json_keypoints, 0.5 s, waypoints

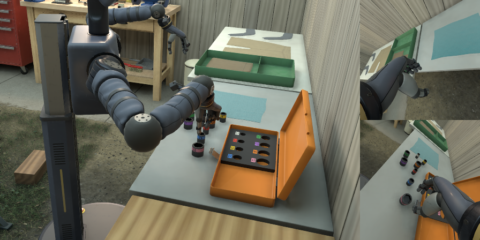R 402 -212 122, -3 2 -100, 55 84 0, 43, tips 15 18 124, 24 76 126, 6 76 125, -10 40 66, -22 39 60. L 436 468 205, 0 0 -100, -100 -6 0, 60, tips 15 -9 124, 21 -84 126, 4 -85 125, -12 -85 122, -28 -87 109. Base. Camera 73 -1357 726, 19 88 -44, 98 -19 5
{"right": {"points": [405.2, -214.3, 242.4, 384.6, -237.7, 122.4, 418.9, -185.5, 122.5], "thumb": [15.1, 18.1, 124.2], "index": [23.5, 75.5, 125.8], "middle": [5.9, 75.7, 125.2], "ring": [-10.1, 40.4, 65.8], "little": [-21.6, 39.4, 59.5]}, "left": {"points": [435.0, 469.0, 325.0, 395.6, 466.2, 204.8, 475.5, 470.7, 205.2], "thumb": [15.2, -9.4, 124.4], "index": [20.9, -84.2, 125.6], "middle": [4.1, -84.7, 125.4], "ring": [-12.4, -85.0, 121.6], "little": [-27.7, -86.7, 109.0]}, "base": [0.0, 0.0, 0.000]}

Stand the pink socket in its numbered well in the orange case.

{"right": {"points": [399.3, -194.2, 239.8, 384.7, -222.1, 119.8, 412.2, -166.0, 119.7], "thumb": [15.1, 17.6, 124.8], "index": [23.5, 75.7, 125.9], "middle": [5.9, 75.6, 125.5], "ring": [-10.2, 40.5, 66.0], "little": [-21.1, 39.7, 58.8]}, "left": {"points": [435.1, 469.1, 324.8, 395.5, 466.1, 204.7, 475.6, 470.7, 204.9], "thumb": [15.4, -9.1, 124.5], "index": [20.9, -83.9, 125.6], "middle": [4.1, -84.2, 125.4], "ring": [-12.4, -85.4, 121.6], "little": [-27.4, -86.5, 109.5]}, "base": [-0.3, 0.0, 0.000]}
